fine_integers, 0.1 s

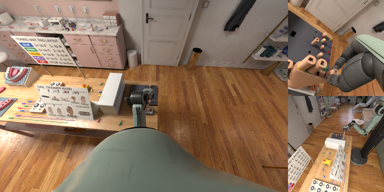R 528 -83 1039, -2 -17 -98, 91 -41 5, 2, tips 21 43 149, 21 72 150, 8 55 75, -13 52 67. Base. Head -6 55. Camera 101 -8 1722, 57 -6 -82, -10 -99 0
52762,-8298,103906,25252,16271,-1700,159,2126,4278,14852,2134,7233,15004,827,5461,7499,-1341,5176,6715,0,0,0,-1037,9599

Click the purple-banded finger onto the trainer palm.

52771,-8202,103333,25255,16258,-1687,0,2227,6612,13959,2512,4842,14004,821,5468,7437,-1339,5242,6643,15,0,-4,-1057,9595
